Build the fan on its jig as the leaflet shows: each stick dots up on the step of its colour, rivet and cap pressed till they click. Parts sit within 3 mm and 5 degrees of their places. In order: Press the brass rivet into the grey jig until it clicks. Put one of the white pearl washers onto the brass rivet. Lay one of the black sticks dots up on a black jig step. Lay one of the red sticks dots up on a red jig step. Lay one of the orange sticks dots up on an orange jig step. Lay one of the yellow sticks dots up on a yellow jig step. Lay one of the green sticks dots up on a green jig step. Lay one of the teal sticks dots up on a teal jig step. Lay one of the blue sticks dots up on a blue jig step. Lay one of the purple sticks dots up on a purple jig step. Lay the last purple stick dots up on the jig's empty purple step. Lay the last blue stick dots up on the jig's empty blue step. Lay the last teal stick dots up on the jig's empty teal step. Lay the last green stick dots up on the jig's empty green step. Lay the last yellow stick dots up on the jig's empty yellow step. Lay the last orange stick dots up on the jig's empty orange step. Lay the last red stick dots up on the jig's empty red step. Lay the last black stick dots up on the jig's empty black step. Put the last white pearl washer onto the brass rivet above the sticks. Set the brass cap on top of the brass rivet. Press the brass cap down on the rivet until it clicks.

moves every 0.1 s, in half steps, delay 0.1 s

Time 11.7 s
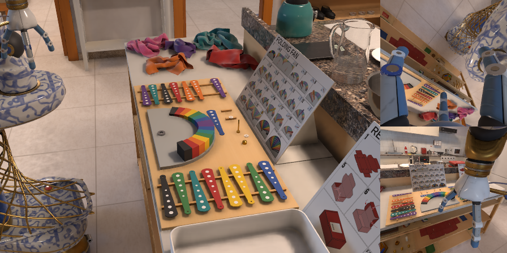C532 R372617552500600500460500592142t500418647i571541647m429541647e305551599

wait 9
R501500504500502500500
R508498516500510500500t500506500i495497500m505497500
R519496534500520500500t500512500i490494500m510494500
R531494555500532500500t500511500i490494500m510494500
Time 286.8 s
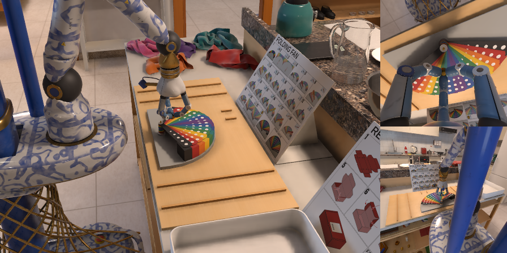C532 R478669543501600500562499578009t500487632i511506632m490506632e421549527

R478512504
R494506502
hold
hold
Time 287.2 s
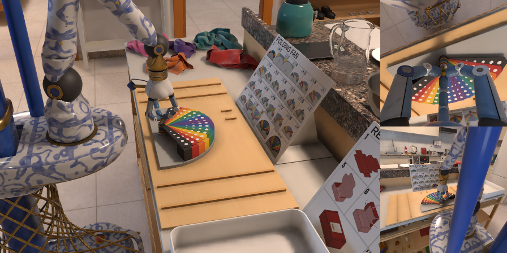C532 R471671544501600500562500578009t500487632i511506632m490506632e418548528

hold
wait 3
R500504500
R502506499
R501508497
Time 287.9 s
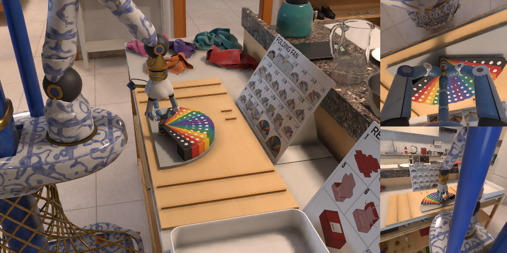C532 R471671544500600500562500578009t500487632i511506632m490506632e418548528

R500508500m506496496
R498508501
R500510500
hold
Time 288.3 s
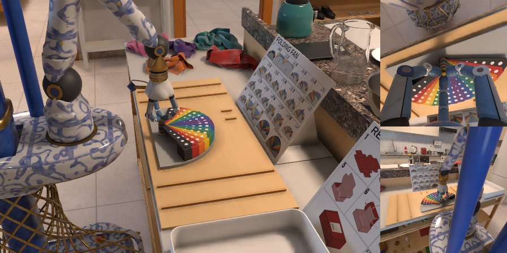C532 R471672544500600500562500578009t500487631i511507632m490506632e419549528

hold
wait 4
R500506500
hold
R498506501
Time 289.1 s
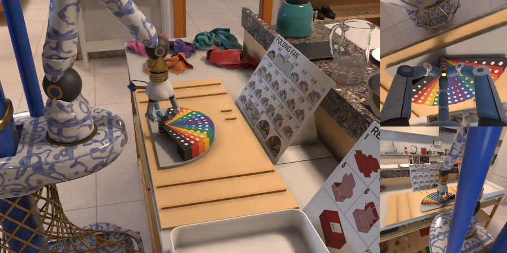C532 R471672544500600500562500578009t500487631i511507631m489506632e419549528

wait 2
R497506499
hold
R499506498
R502506499
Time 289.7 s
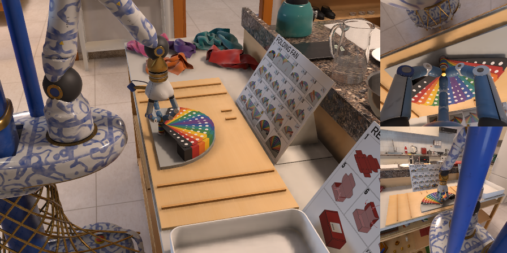C532 R471672544500600500562500578009t500487631i511507631m489506632e419549528

R500506500
hold
hold
R498508501
hold
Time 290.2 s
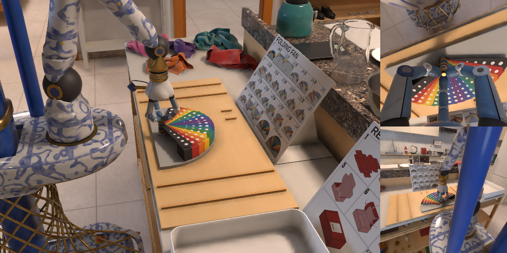C532 R471672544500600500562500578009t500487631i511507631m489506632e419549528

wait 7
R498506501
R499506503
hold
R498506501t500505498i493493495
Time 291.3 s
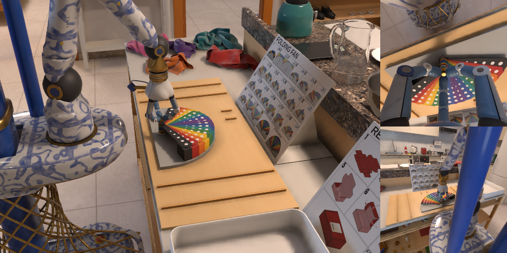C532 R471672544500600500562500578009t500487631i511507631m489506632e419549528

R496506500
hold
R497506499
R499506496
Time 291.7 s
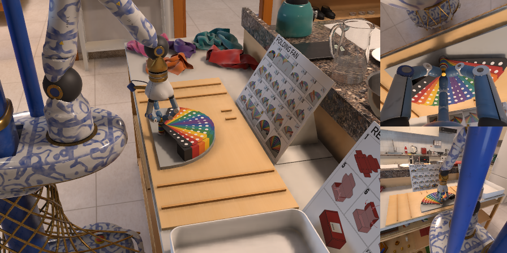C532 R471672544500600500562500578009t500487631i511506632m489506632e419549528

hold
R501506497
R502506499
hold
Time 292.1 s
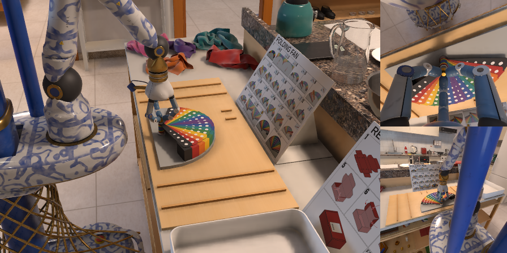C532 R471672544500600500562500578009t500487631i511506631m489506632e419549528

R501506502
hold
R499506503
hold
R498508501
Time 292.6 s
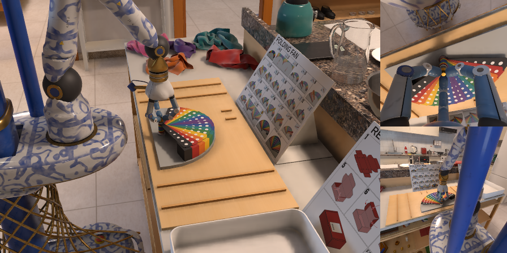C532 R471672544500600500562500578009t500487631i511506632m489506632e419549528

hold
R499508498
hold
hold
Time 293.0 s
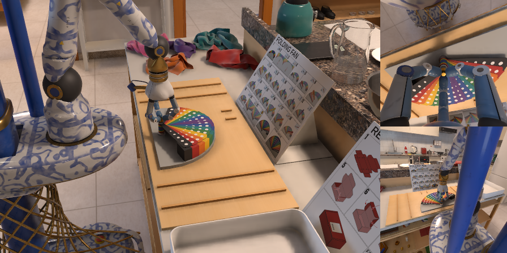C532 R471672544500600500562500578009t500487631i511506631m489506632e419549528

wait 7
R498508501
hold
R496506501
hold
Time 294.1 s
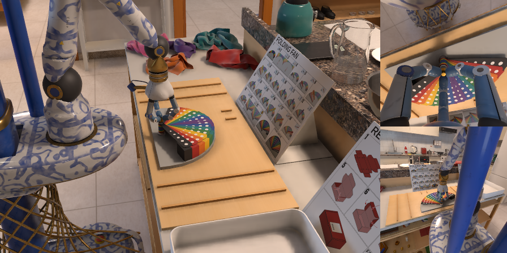C532 R471672544500600500562500578009t500487631i511506631m489506632e419549528

R496506500
hold
R499506498
R500500496t500504497i495496496m504497497
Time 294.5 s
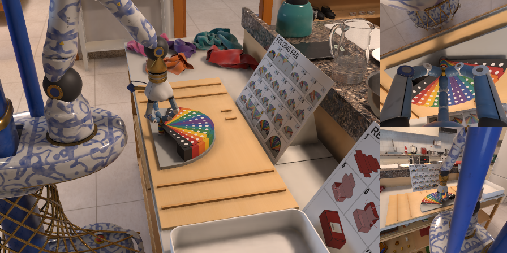C532 R471673544500600500562500578009t500487632i511506632m489505632e419549528

R501498497
R503500497t500505497i494495495m505496496
R504500499i493494494m506495495
R504498499i492494494
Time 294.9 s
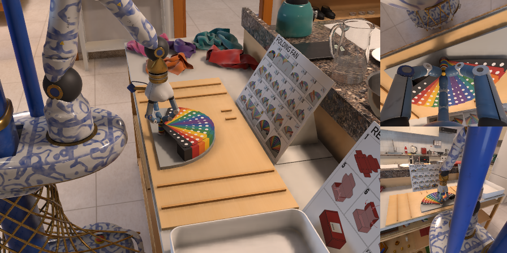C532 R471673544500600500562500578009t500487632i512506632m490506632e420549528

R504498500t500506496
Rm506495495
R503500503i492495494
hold
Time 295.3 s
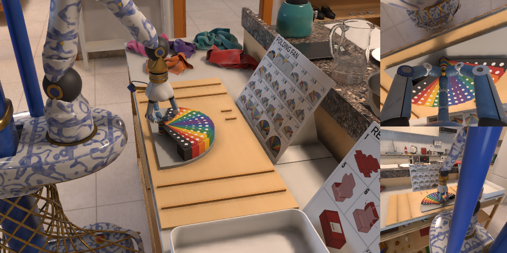C532 R471673544500600500562500578009t500487632i512505632m490505632e420549528

R501500502
hold
R499498503
hold
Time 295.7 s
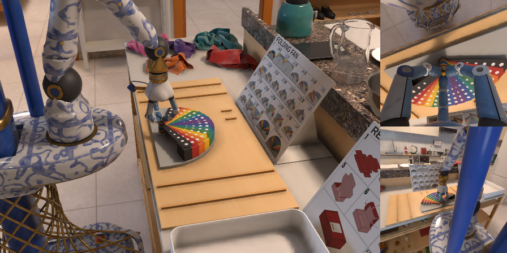C532 R471673544500600500562500578009t500487632i511505632m489505632e420549528

R500500500
R501502497
Rt500505497i494496496m505496496
R502502499t500504497i495497497m504497497
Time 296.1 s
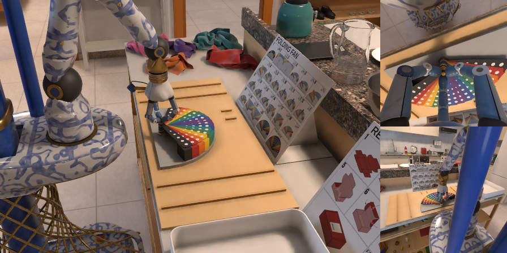C532 R471673544500600500562500578009t500487632i511505632m489505632e420549528

Rt500505497i494496496m505497496
Rt500506496i494496495m506496495
Ri493495495m507496495
hold
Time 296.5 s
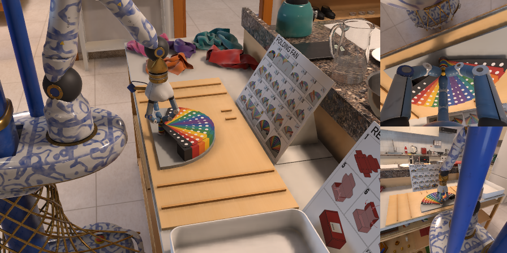C532 R471673544500600500562500578009t500487632i511505632m489505632e420549528

hold
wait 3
R502504499t500511493i487492490m512492490
R502508499t500516488i480489482m519488482
R500510500t500517487i479488481m520488481
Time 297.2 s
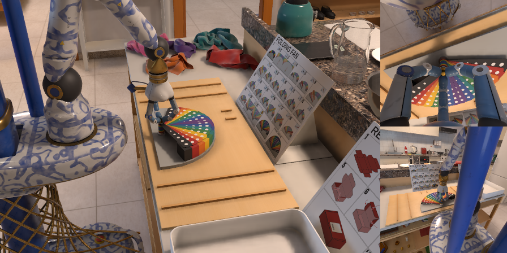C532 R471673544500600500562500578009t500487632i511505632m489505632e420549528

R500512500m520488480
R502514499
R502516499
Ri478489481m522489480
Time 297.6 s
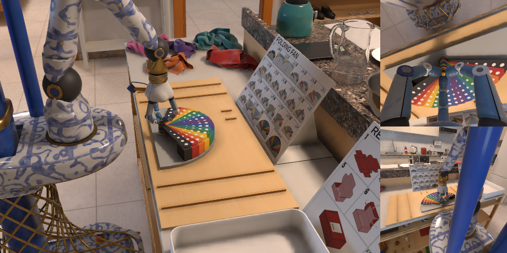C532 R471674544500600500562500578009t500487632i512506631m489505632e421549528

hold
hold
hold
hold
R502512499
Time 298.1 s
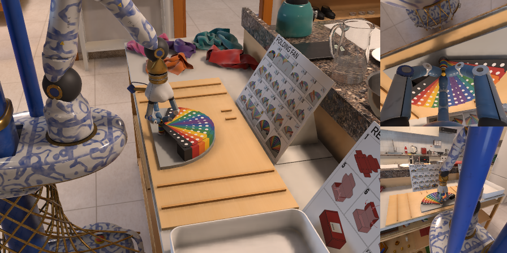C532 R471674544500600500562500578009t500487631i512506631m489505632e421549528

R502508499t500514491i482490486m518490485
R500504500t500510493i486493490m514493489
R500500500t500508495i489494492m511494492
R502498499t500507496i491496494m509496493
R502496499t500506497i492497495m508497495
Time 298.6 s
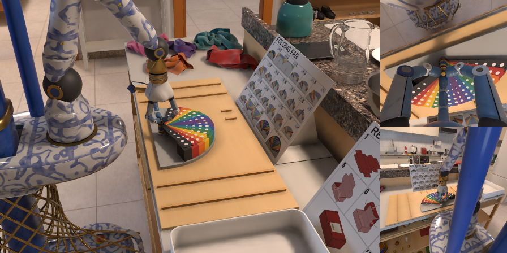C532 R471673544500600500562500578009t500487632i511505632m489505632e420549528

R502494499t500504497i494498496m506498496
hold
Rm505498496
Rt500503498i495498497
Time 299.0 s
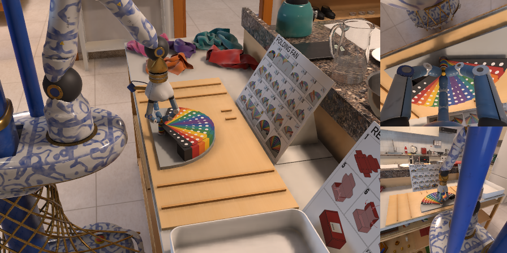C532 R471673544500600500562500578009t500487632i512506632m490505632e420549528

Rm504498497
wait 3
Ri496499497
Ri495498497
R500496500t500505497i492497495m507497495
R500494500t500506496i491496494m508496494
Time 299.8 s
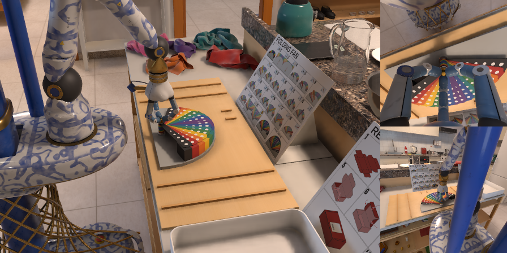C532 R471673544500600500562500578009t500487632i512506632m490505632e420549528

R502492499t500505497i492497495m507497495
R502494499t500504497i494498496m505497496
hold
hold
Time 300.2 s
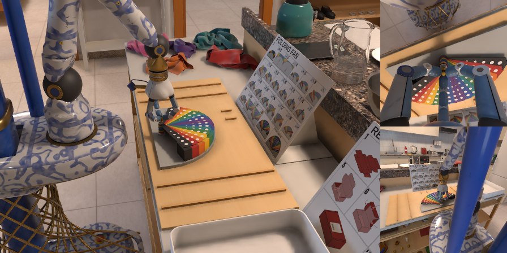C532 R471671544500600500562500578009t500487632i512506632m489505632e418548528

hold
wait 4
R498500501
hold
R498504501
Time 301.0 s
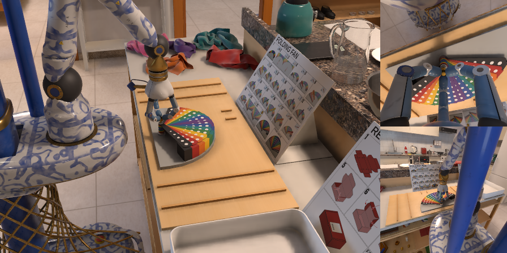C532 R471671544500600500562500578009t500487632i511506632m489505632e418548528

R500506500
R500506500
R500504500
hold
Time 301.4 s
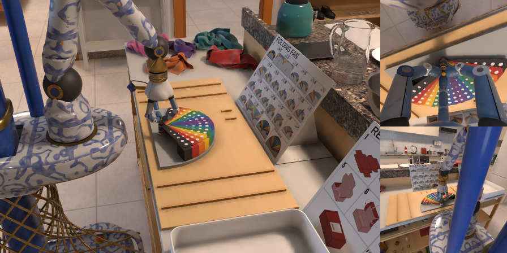C532 R471673544500600500562500578009t500487632i511506632m489505632e419549528

hold
R500500500
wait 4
R500502500t500505497i493496495m507496495
R500504500t500509494i488493491m512494491
R500506500t500512492i484491487m515492487
R500510500t500513490i482490484m518490484
